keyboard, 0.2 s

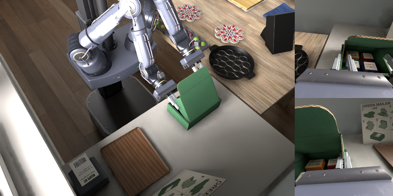R 133 935 610, 59 23 -77, -79 1 -61, 2. L 259 900 762, 53 53 -66, -78 0 -63, 20. Base. Camera 1034, -1 82 58, 100 1 0

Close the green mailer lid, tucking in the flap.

R> x2 L> d5 r4 w6 i2 e1 z30
